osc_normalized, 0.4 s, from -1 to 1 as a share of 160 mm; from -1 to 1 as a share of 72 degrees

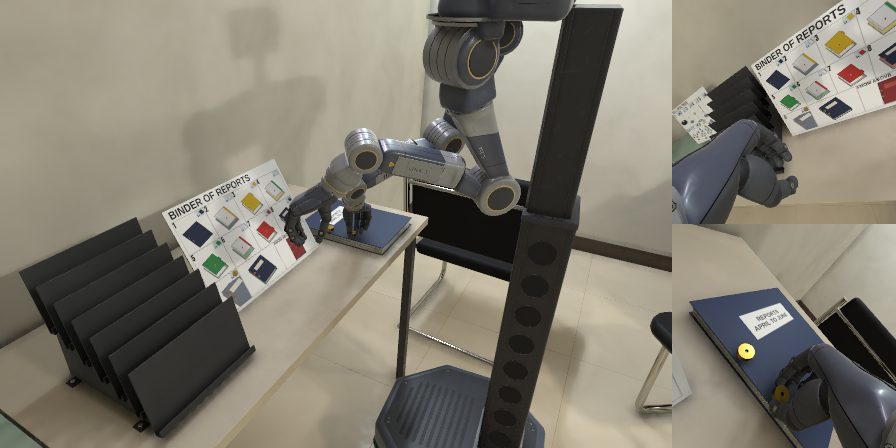R 417 -83 44, 0 0 -100, 25 -97 0, 17, tips 16 29 124, 21 61 126, 4 62 125, -13 56 121, -28 59 109. L 344 302 240, 0 0 -100, -97 -26 0, 20, tips 15 -29 124, 21 -64 126, 4 -64 125, -12 -65 122, -28 -67 109. Base. Camera -96 1077 739, 39 -80 -47, -90 -44 -1

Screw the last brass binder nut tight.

[-0.004, 0.004, 0.002, -0.005, -0.006, -0.066, 0.96, -0.006, -0.018, 0.001, -0.002, 0.014, -0.001, -0.003, 0.012, 0.004, 0.000, 0.000, 0.000, 0.000, 0.000, 0.000, 0.001, 0.000, 0.000, 0.000, 0.000, 0.000, 0.60, 0.000, 0.000, 0.000, 0.000, 0.000, 0.000, 0.000, 0.000, 0.000, 0.000, 0.000, 0.000, 0.000, 0.000, 0.000, 0.000, 0.000, 0.000]
